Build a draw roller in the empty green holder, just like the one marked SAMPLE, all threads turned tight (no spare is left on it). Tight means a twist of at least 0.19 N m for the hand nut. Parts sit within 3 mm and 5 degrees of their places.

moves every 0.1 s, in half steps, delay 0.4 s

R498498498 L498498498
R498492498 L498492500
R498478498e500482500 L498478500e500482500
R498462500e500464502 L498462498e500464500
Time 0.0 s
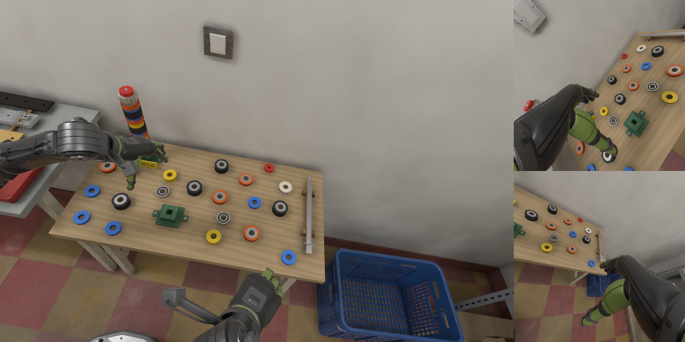C553 R514649277500600499553501585096t515488623i521606624m504606625r487607622l472604602e517582183 L446649356500600500448500415096t515512623i521394624m504394625r487393622l472396602e364635336

R498450500e500454502 L498450498e502454500
R498448500e498454500 L498448500e502454500
R498452500e498456500 L498452500e502456500
R498458498e500460502 L498460498e500460500
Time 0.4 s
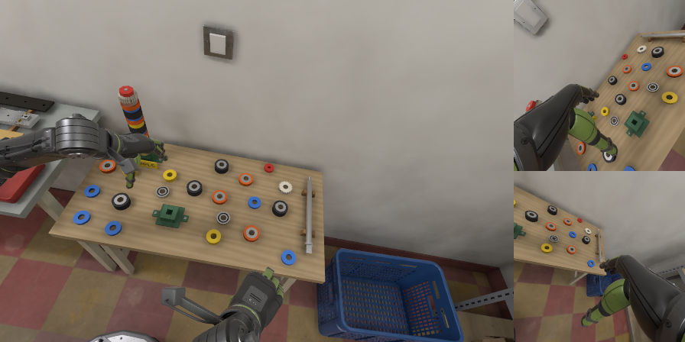C553 R514646277500600499553501585096t515488623i521606624m504606625r487607622l472604602e517581183 L446646356500600500448500415096t515512623i521394624m504394625r487393622l472396602e364634336

R498470498e504462504 L498470498e496466500
R498486498
hold
hold
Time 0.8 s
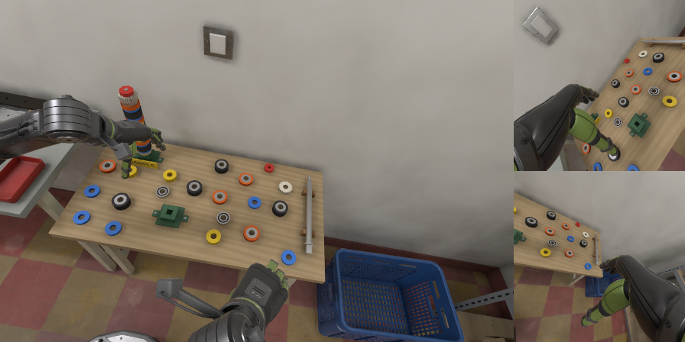C553 R514636277500600499553501585096t515488623i521606624m504606625r487607622l472604602e517571183 L446636356500600500448500415096t515512623i521394624m504394625r487393622l472396602e365624336

hold
hold
B501499501
B506496507
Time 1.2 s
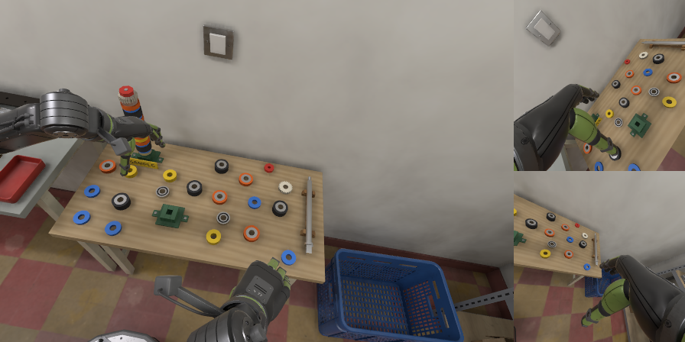C553 R514633277500600499553501585096t515488623i521606624m504606625r487607622l472604602e517566183 L446634356500600500448500415096t515512623i521394624m504394625r487393622l472396602e364620336

B516490518
B527483530
B537477541
B545473550
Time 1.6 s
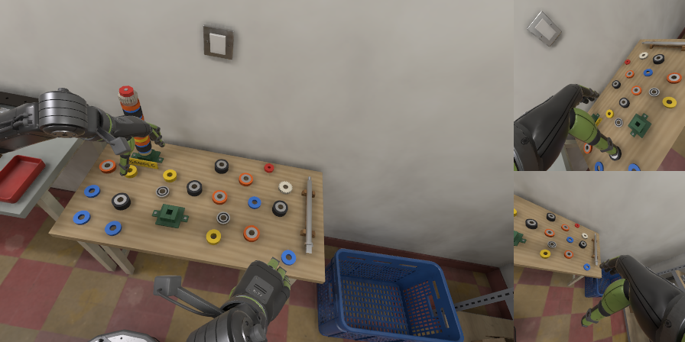C553 R514633278500600499552501585096t515488623i521606624m504606625r487607622l472604602e517566183 L446633356500600500448500415096t515512623i521394624m504394625r487393622l472396602e364619336

B551470556
B554468560
B555467561
B554468560
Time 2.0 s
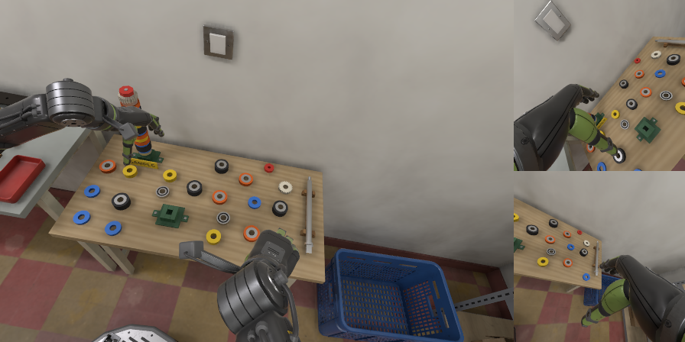C553 R521633295500600499544500590096t515488623i521606624m504606625r487607622l472604602e531566198 L445633366500600500457501410096t515512623i521394624m504394625r487393622l472396602e366619338

B550471555
B544474549
B536478540
B526483530
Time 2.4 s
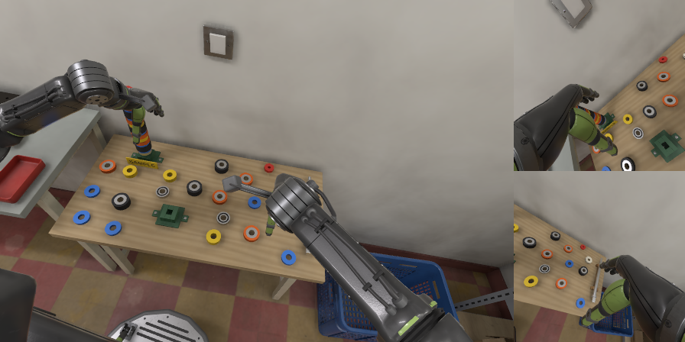C553 R530633328500600499527501596096t515488623i521606624m504606625r487607622l472604602e556566234 L443633385500600500474500404096t515512623i521394624m504394625r487393622l472396602e369619342

B515490518
hold
hold
hold
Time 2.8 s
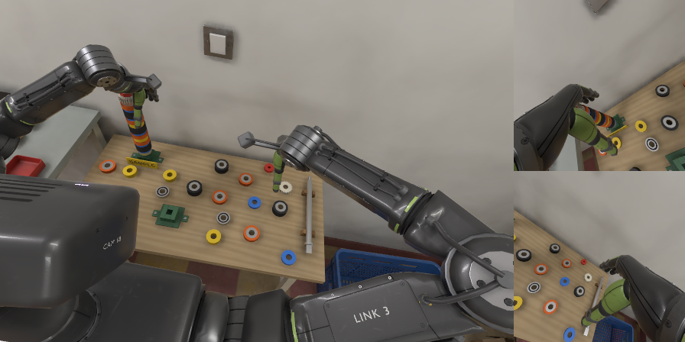C553 R532633355500600499513501599096t515488623i521606624m504606625r487607622l472604602e572566267 L438634399500600500487500401096t515512623i521394624m504394625r487393622l472396602e370619346

hold
hold
hold
hold
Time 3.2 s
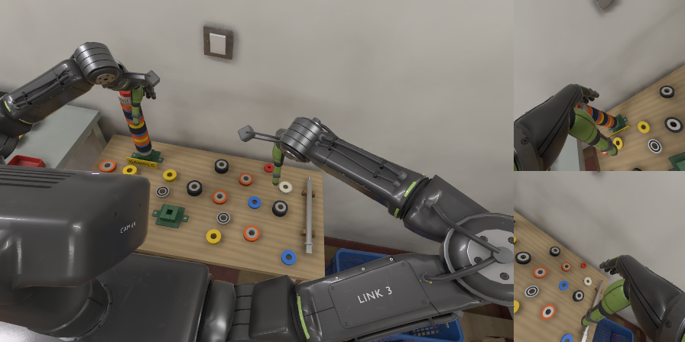C553 R531633357500600499511501599096t515488623i521606624m504606625r487607622l472604602e574566274 L436633399500600500489501401096t515512623i521394624m504394625r487393622l472396602e370619347

hold
hold
hold
hold
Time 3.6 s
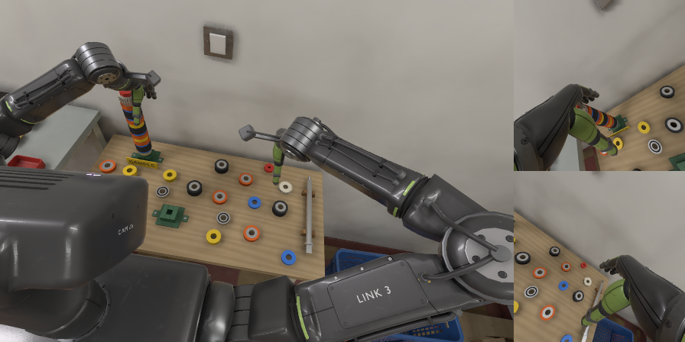C553 R531633358500600499511501599096t515488623i521606624m504606625r487607622l472604602e574566274 L437634400500600500489500401096t515512623i521394624m504394625r487393622l472396602e371619347

R506496500
R518494499500502498500
R536490499
R554486500500504496500e512512477
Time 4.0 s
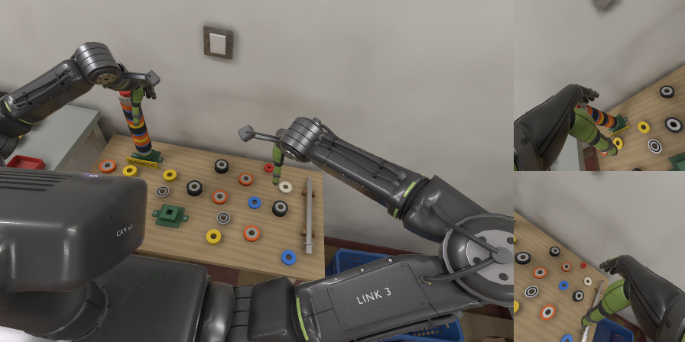C553 R531633358500600499511501599096t515488623i521606624m504606625r487607622l472604602e574566274 L436633400500600500489500401096t515512623i521394624m504394625r487393622l472396602e371619347

R570486500500506494500e512512471
R585486495498506496500e519520465
R597490490496504496500e523530460
R606496483494502496500e526538458
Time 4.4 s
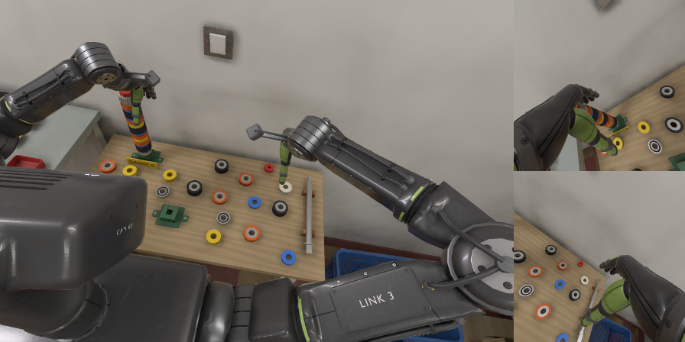C553 R537632358501600499512501599096t515488623i521606624m504606625r487607622l472604602e576568272 L436633400500600500489500401096t515512623i521394624m504394625r487393622l472396602e371619347

R610506475492500497500e528546458
R613516469492498501500e527554460
R607530465490494503500e527562464
R599544462488488505500e526568472
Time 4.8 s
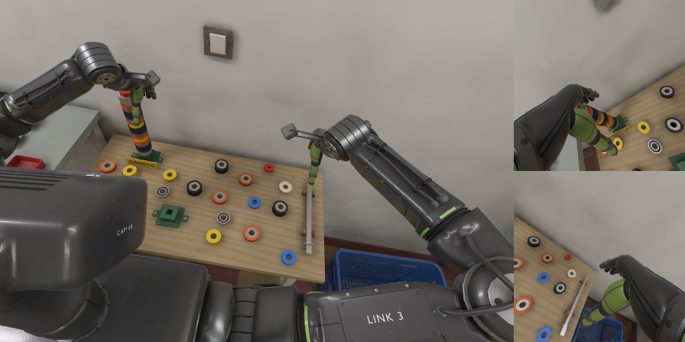C553 R557630357504600497516502599096t515488623i521606624m504606625r487607622l472604602e580573264 L436633400500600500489500401096t515512623i521394624m504394625r487393622l472396602e371619347

R585560463487480507500e524572482
R569574466489474511500e521578490
R552584472489466511500e518582499
R534590481491460511500e517584517
